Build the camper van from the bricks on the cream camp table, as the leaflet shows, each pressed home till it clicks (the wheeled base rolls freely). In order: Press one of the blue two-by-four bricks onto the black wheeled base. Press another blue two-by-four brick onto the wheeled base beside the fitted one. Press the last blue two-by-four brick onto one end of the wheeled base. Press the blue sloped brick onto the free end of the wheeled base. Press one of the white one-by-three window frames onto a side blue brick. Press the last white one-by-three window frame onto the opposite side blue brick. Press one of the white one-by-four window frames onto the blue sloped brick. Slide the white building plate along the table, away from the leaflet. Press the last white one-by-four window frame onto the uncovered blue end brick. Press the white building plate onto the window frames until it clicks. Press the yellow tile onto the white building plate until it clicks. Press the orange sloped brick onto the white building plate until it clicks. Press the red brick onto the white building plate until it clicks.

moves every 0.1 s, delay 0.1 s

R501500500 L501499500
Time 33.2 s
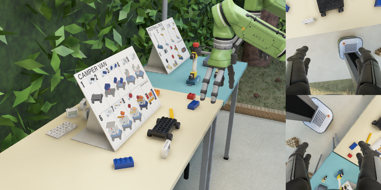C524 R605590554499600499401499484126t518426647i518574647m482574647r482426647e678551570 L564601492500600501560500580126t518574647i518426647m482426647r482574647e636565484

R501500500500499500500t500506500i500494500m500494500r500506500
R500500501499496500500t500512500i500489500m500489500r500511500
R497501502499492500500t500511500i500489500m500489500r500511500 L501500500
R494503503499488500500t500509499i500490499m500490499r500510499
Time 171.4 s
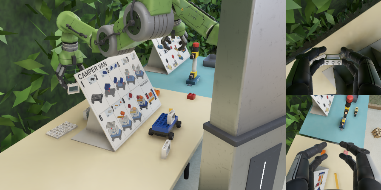C524 R538591601510582556598500482032t518476647i518524647m482524647r482476646e585563515 L428615553493599510587501549037t518526646i518474646m482471647r482530647e482556487

L516448498502494501500
L518449496502494501500m500514497r500486497
L522450494501494501500
L527453491501493501500m500515496r500485496
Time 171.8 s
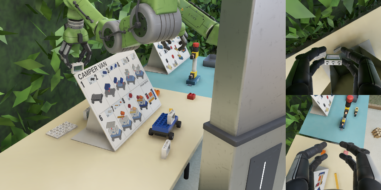C524 R538591601510582556598500482032t518476647i518524647m482524647r482476646e585563515 L435593552488598513582502557037t518526646i518474646m482471647r482529647e487552484

L532458488501493501500
L536464485501493500500m500516496r500484496
L542474482501493499500
L546485480500493499500r500483496
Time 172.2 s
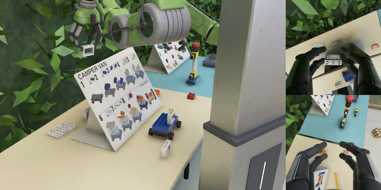C524 R538591601510582556598500482032t518476647i518524647m482524647r482476646e585563515 L448574547485598515576502565037t518526646i518474646m482471647r482529647e494547479

L547498478499493499500m500517496
L547509478499493498500r500482496
L546519478499493497500m500518495
L544525479498493497500r500481495
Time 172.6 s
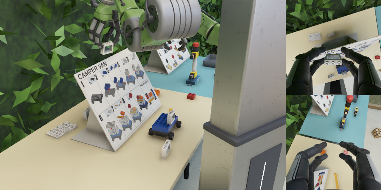C524 R538591601510582556598500482032t518476647i518524647m482524647r482476646e585563515 L468572538484598514569500573037t518526646i518474646m482471647r482529647e504548467

L541530481497493497500m500519495e511513474
L540533483498492496500e509509473
Re500500500 L539535484498492496500m500520494r500480494e506511475
L537536485498492497500
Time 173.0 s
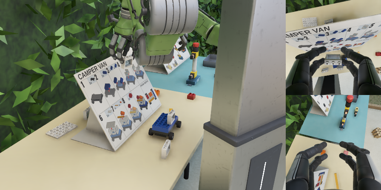C524 R538591601510582556598500482032t518476647i518524647m482524647r482476646e584563516 L486585530487599511560499580037t518526646i518474646m482471647r482529647e509554455

L536538487498492497500m500521494r500479494
L535539488498493496500
L533540490498493496500m500522494
L531540492498492497500r500478494
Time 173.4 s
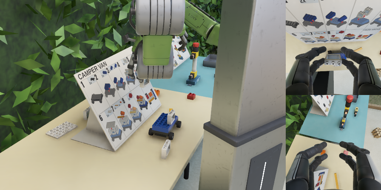C524 R538591601510582556598500482032t518476647i518524647m482524647r482476646e585563515 L502601524490599506551500586037t518526646i518474646m482471647r482529647e509562447

L526536494499493498500
L519530496500494498500m500523493r500477493
L511522498
L504513499500498499500m500524493
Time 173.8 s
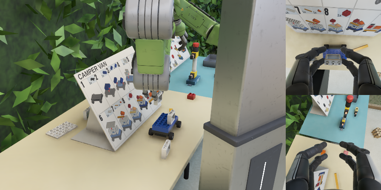C524 R538591601510582556598500482032t518476647i518524647m482524647r482476646e585563515 L513617522493600503541500591037t518526646i518474646m482471647r482529647e508568445

L501506499r500476493
Lm500525493
Lr500475492
Lm500525492
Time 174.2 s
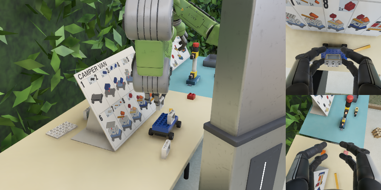C524 R538591601510582556598500482032t518476647i518524647m482524647r482476646e585563515 L514621522493600503539500592037t518526646i518474646m482471647r482529647e508570445

L500500499m500526492
L500504499500501500500r500474492
L500510499
L500517499m500527491r500473491
L500522499
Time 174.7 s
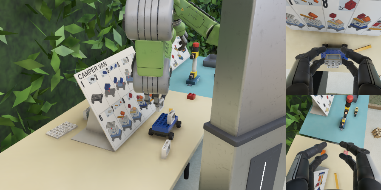C524 R538591601510582556598500482032t518476647i518524647m482524647r482476646e585563515 L514623522494600503540500592037t518526646i518474646m482471647r482529647e508570444

L501518499
L501512499m500528491r500472491
L500507499
L500504499m500529490r500472490
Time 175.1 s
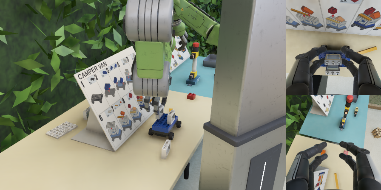C524 R538591601510582556598500482032t518476647i518524647m482524647r482476646e585563515 L514631522493600503540500592037t518526646i518474646m482471647r482529647e508572444

L501503499r500471490
L501503499
hold
Lm500530489r500470489
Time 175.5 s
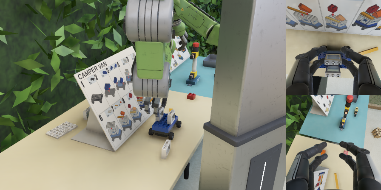C524 R538591601510582556598500482032t518476647i518524647m482524647r482476646e585563515 L514632522494600503540500592037t518526646i518474646m482471647r482529647e508572444

hold
Lm500531489
Lr500470489
L500499499r500469489
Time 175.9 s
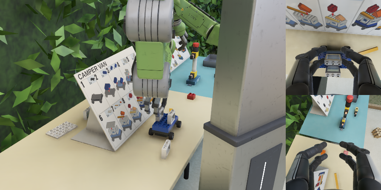C524 R538591601510582556598500482032t518476647i518524647m482524647r482476646e585563515 L514632522494600503540500592037t518526646i518474646m482471647r482528647e508572443

L500497499m500532488
hold
Lr500468489
L501501500
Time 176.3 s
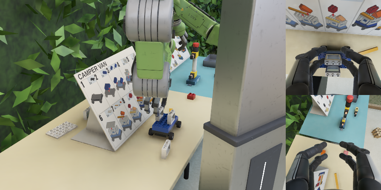C524 R538591601510582556598500482032t518476647i518524647m482524647r482476646e585563515 L514632521494600503540500592037t518526646i518474646m482471647r482529647e508572443

L501502500m500533487r500468488
Lr500467488
L500501499m500534487
hold
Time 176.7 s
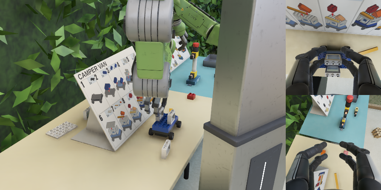C524 R538591601510582556598500482032t518476647i518524647m482524647r482476646e585563515 L514632522494600503540500592037t518526646i518474646m482471647r482529647e508572444

hold
L500499499m500534486r500466487
L500498499m500535486
L500498499500499501500
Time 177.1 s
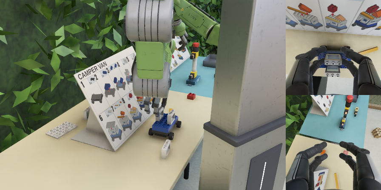C524 R538591601510582556598500482032t518476647i518524647m482524647r482476646e585563515 L514632522494600503540500592037t518526646i518474646m482471647r482529647e508572444

Lr500465487
L500501499
L500502500m500536485r500465486
L501502500r500464486
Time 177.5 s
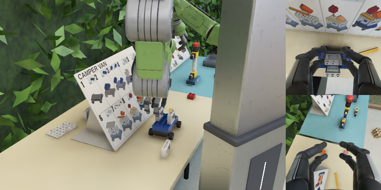C524 R538591601510582556598500482032t518476647i518524647m482524647r482476646e585563515 L514632521493600503539500592037t518526646i518474646m482471647r482529647e508572444

hold
Lm500537485
hold
Lm500537484r500463485
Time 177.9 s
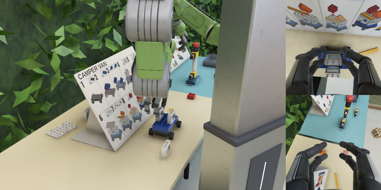C524 R538591601510582556598500482032t518476647i518524647m482524647r482476646e585563515 L514633522493600503539500592037t518526646i518474646m482472647r482529647e508572444

L500502498
L500503498m500538484
L499505498
L499506498
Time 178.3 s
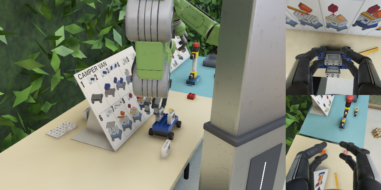C524 R538591601510582556598500482032t518476647i518524647m482524647r482476646e585563515 L514633522493600503539500592037t518526646i518474646m482472646r482529647e508572444

L500506498r500462485
L500506498499500501500
hold
Lm500538484
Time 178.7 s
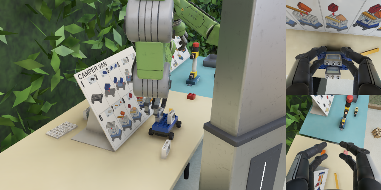C524 R538591601510582556598500482032t518476647i518524647m482524647r482476646e585563515 L514634522493600503539500592037t518526646i518474646m482472646r482528646e508572444

L500505497500500501500
hold
hold
L500504498t500504500i500496500m500535485r500465486
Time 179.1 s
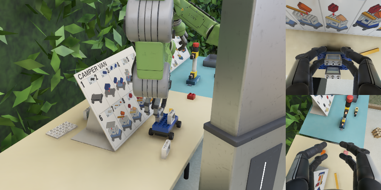C524 R538591601510582556598500482032t518476647i518524647m482524647r482476646e585563515 L514634522493600503539500592037t518526646i518474646m482472646r482528646e508572443

L500502498t500509500i500491500m500529487r500471488
L500501498t500510500i500490500m500527488r500474489
L501500499500500500500m500526489r500475490
L501499500m500524491r500477492
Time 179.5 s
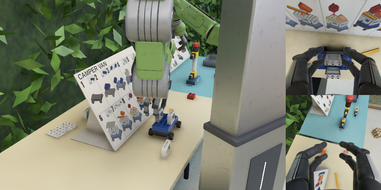C524 R538591601510582556598500482032t518476647i518524647m482524647r482476646e585563515 L514634521493600503539500592054t518535646i518465646m482471645r482528645e508572443

Lm500523492r500478493
Lm500522492r500480493
Lm500520493r500481494
Lm500519494r500482495
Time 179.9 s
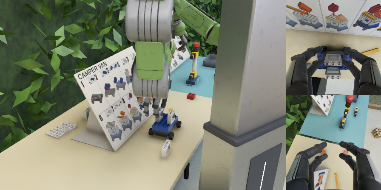C524 R538591601510582556598500482032t518476647i518524647m482524647r482476646e585563515 L514634521493600503539500592058t518537646i518463646m482471645r482529645e508572443

Lm500517495r500483495
Lm500516495r500485496
Lm500514496r500486496
Lm500513496r500488497
Lm500511497r500489497
Lm500510498r500490498
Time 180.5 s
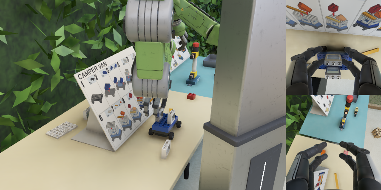C524 R538591601510582556598500482032t518476647i518524647m482524647r482476646e585563515 L514634522493600503539500592058t518537646i518463646m482471645r482530645e508572443

Lm500509498r500492498
Lm500507499r500493499
Lm500506499r500494499
Lm500504499r500496500
Lm500503499r500497500
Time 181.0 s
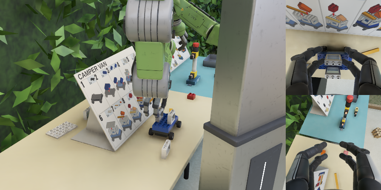C524 R538591601510582556598500482032t518476647i518524647m482524647r482476646e585563515 L514634522493600503539500592058t518537646i518463646m482470646r482530645e508572443

Lm500502500r500498500
Lm500501500r500499500
Lm500500501r500500501
Lm500499500r500501500
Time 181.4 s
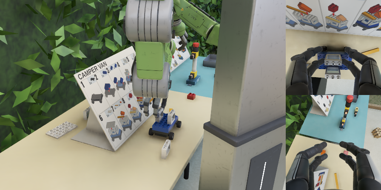C524 R538591601510582556598500482032t518476647i518524647m482524647r482476646e585563515 L514633522493600503539500592058t518537646i518463646m482469646r482531646e508572443

Lm500498500r500502500
Lm500497500r500503500
Lm500495500r500505500
hold
L500499499
L500495499
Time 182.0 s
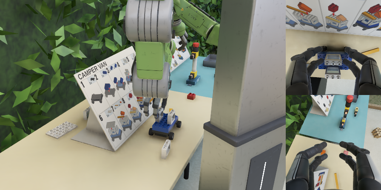C524 R538591601510582556598500482032t518476647i518524647m482524647r482476646e585563515 L514634522493600503539500592058t518537646i518463646m482465646r482535646e508572444

L501489499
L501481499500498500500
L500474499501495501500t500502500i500498500m500498500r500502500
L498470499501489501500t500507500i500492500m500492500r500508500
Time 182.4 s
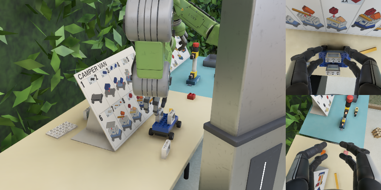C524 R538591601510582556598500482032t518476647i518524647m482524647r482476646e585563515 L514629521493600503538500592058t518537646i518463646m482464646r482536646e508572444

L496469500502484501500t500510500i500490500m500490500r500510500
L493469500503482502500
L489469500504482502500
L486470500504481502500t500501500
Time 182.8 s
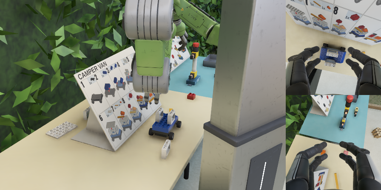C524 R538591601510582556598500482032t518476647i518524647m482524647r482476646e585563515 L512615522490599505518497598076t518546646i518455646m482455646r482545646e508569444

L484471501504481502500
L483473502504481502500
L481474502504481501500
L479475502504482501500
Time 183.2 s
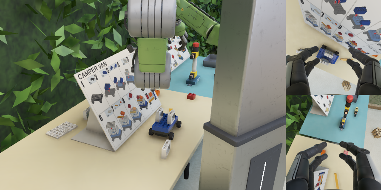C524 R538591601510582556598500482032t518476647i518524647m482524647r482476646e585563515 L505603522486599508490490599078t518547646i518453646m482454646r482546646e508566445

L477476502504482501500
Re500501500 L476478503504481501500e502488505
L475480504505481500500e502489508
L474481504504482500500
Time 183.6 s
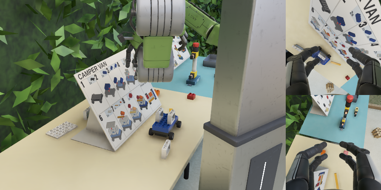C524 R538591601510582556598500482032t518476647i518524647m482524647r482476646e585563516 L495592524483598510462484591078t518547646i518453646m482454646r482546646e509562447

L473481505504482500500
L472482506504481499500
L470484506504481498500
L470486507503481498500
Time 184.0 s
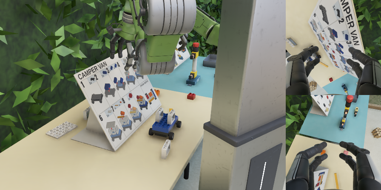C524 R538591601510582556598500482032t518476647i518524647m482524647r482476646e585563515 L482584526482598511438480576078t518547646i518453646m482454646r482546646e509559453

L470486508502481498500
L469488509502482498500
L468490509502482497500
L468491510502481497500
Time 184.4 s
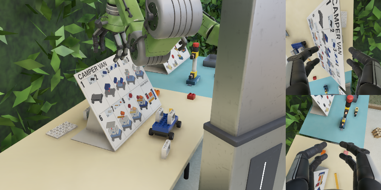C524 R538591601510582556598500482032t518476647i518524647m482524647r482476646e585563515 L469579530483598510418481555078t518547646i518453646m482454646r482546646e505555462

L468493511501481497500
L468496512500481496500
L468499513499482496500
L469503514499482496500
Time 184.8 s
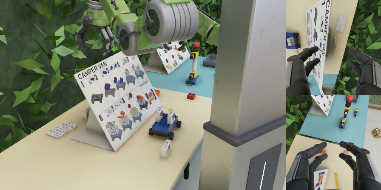C524 R538591601510582556598500482032t518476647i518524647m482524647r482476646e585563515 L454576535488599506405486529078t518547646i518453646m482454646r482546646e497551473

L471507515499482496500
L473511516498482496500
L475514516497482495500
L479519515497482495500
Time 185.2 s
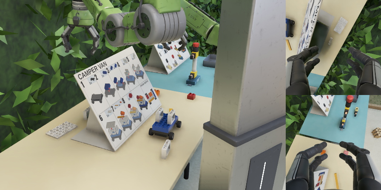C524 R538591601510582556598500482032t518476647i518524647m482524647r482476646e585563515 L441580542494600500400494502078t518547646i518453646m482454646r482546646e487547485

L484524514497482496500
L489528513496482497500
L494530511496482497500
L499532508496482496500
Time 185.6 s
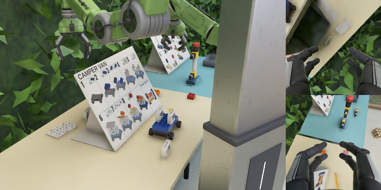C524 R538591601510582556598500482032t518476647i518524647m482524647r482476646e585563515 L433590549503600492403501475078t518547646i518453646m482454646r482546646e477549495

L503532505496483496500
L507533503496483496500
L510532502495482497500
L512532500495482497500
